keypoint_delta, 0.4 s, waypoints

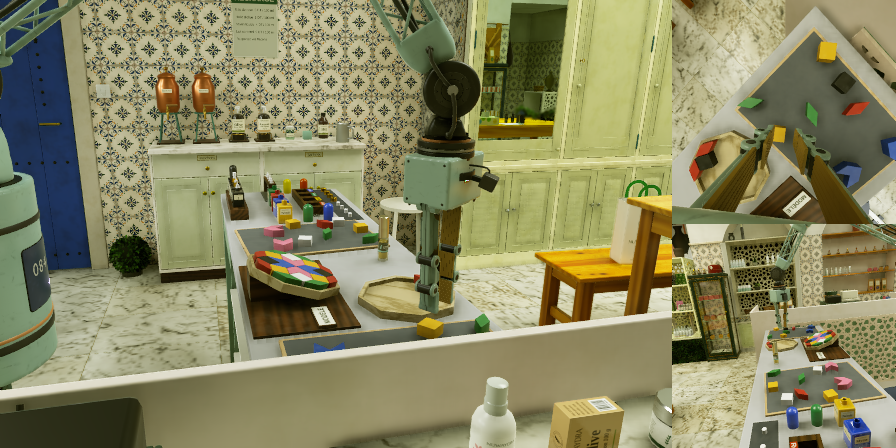R 175 360 847, 0 100 1, -64 1 -77, 38. Camera 1204, 0 27 96, 100 -1 0

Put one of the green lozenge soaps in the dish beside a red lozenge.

R495510435496501500504500494
